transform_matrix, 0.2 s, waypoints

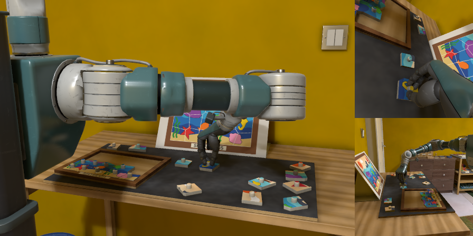R 528 -251 34, 0 -1 -100, 50 87 -1, 8, tips 15 33 125, 24 56 126, 6 56 126, -10 40 66, -22 39 60. Base. Camera -539 -505 432, 92 31 -23, 31 -95 -2
matrix: -0.866 0.499 -0.003 0.528 0.499 0.866 -0.005 -0.251 0.000 -0.006 -1.000 0.034; gripper: 0.008; thumb: 0.015 0.033 0.125; index: 0.024 0.056 0.126; middle: 0.006 0.056 0.126; ring: -0.010 0.040 0.066; little: -0.022 0.039 0.060
base: 0.000 0.000 0.000

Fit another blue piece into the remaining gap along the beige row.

matrix: -0.867 0.499 -0.004 0.528 0.499 0.867 -0.006 -0.252 0.000 -0.007 -1.000 0.034; gripper: 0.000; thumb: 0.015 0.039 0.123; index: 0.023 0.053 0.124; middle: 0.006 0.055 0.124; little: -0.021 0.039 0.059
